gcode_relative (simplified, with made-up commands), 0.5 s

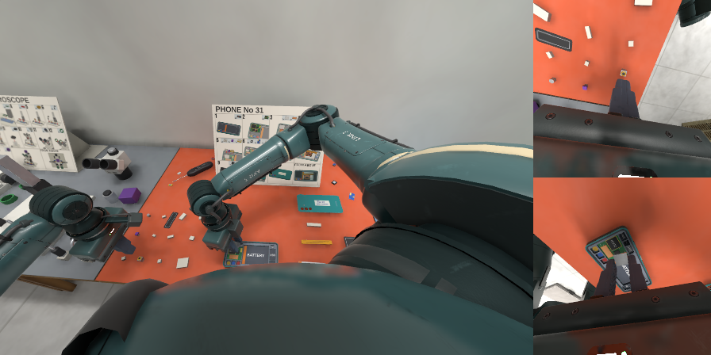R 322 -92 48, -17 -13 -98, 64 -77 -1, 20. L 456 154 79, 0 0 -100, -79 62 -1, 0. Base. Head -34 47. Camera 95 -45 558, 56 -39 -73, -56 -83 0

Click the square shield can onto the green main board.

T1 G91 G1 X3.6 Y11.5 Z-15.1 A-0.1 B0.1 C11.3 S18.3
T2 G91 G1 X0.0 Y0.0 Z0.0 A0.0 B0.0 C0.0 S0.4
